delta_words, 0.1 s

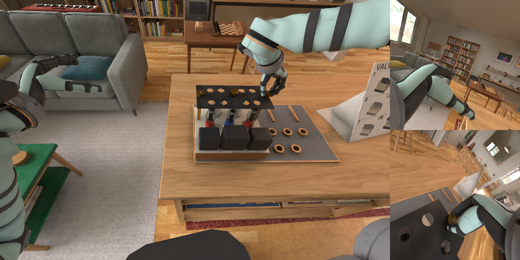R 248 314 413, 1 100 0, 96 0 28, 17, tips 8 25 104, 15 54 105, 3 54 105. L -228 187 294, 62 30 72, 68 24 -69, 81, tips 13 10 103, 18 -89 104, 3 -89 105. Base. Camera 511, 3 78 62, 100 -3 0

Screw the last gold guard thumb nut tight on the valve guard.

R right 1 up 1 near 2 cw 14 close 16t509529487i502480492m501489495 L up 1 near 2 tipaway 0 B500500500
